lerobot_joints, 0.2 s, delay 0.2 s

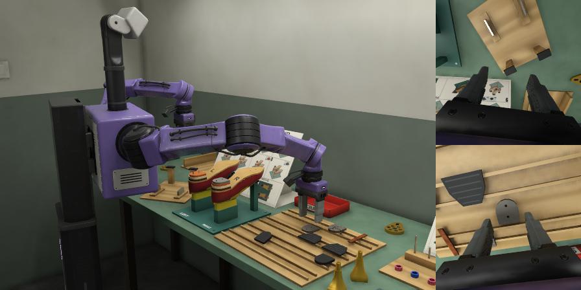R joints 108 44 52 78 -48 -81 36, 586 -318 58, 0 0 -100, -23 97 0, 56. L joints 154 71 41 133 -35 -107 96, 360 260 211, 0 0 -100, -14 99 0, 68. Torso joints 664. Base. Camera -201 -1443 621, 37 90 -23, 92 -39 -3
{"right_j1.pos": 107.6, "right_j2.pos": 43.9, "right_j3.pos": 51.9, "right_j4.pos": 77.6, "right_j5.pos": -48.0, "right_j6.pos": -80.8, "right_j7.pos": 35.6, "right_grip.pos": 59, "left_j1.pos": 153.8, "left_j2.pos": 70.7, "left_j3.pos": 41.2, "left_j4.pos": 133.4, "left_j5.pos": -34.5, "left_j6.pos": -106.5, "left_j7.pos": 95.7, "left_grip.pos": 72, "t1.pos": 663.7, "forward.pos": 0.0, "left.pos": 0.0, "turn_left.pos": 0.0}

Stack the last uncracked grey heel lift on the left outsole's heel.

{"right_j1.pos": 105.3, "right_j2.pos": 43.1, "right_j3.pos": 51.6, "right_j4.pos": 76.4, "right_j5.pos": -49.3, "right_j6.pos": -78.1, "right_j7.pos": 34.4, "right_grip.pos": 59, "left_j1.pos": 153.7, "left_j2.pos": 70.6, "left_j3.pos": 41.2, "left_j4.pos": 133.4, "left_j5.pos": -34.5, "left_j6.pos": -106.5, "left_j7.pos": 95.7, "left_grip.pos": 72, "t1.pos": 663.6, "forward.pos": 0.0, "left.pos": 0.0, "turn_left.pos": 0.0}
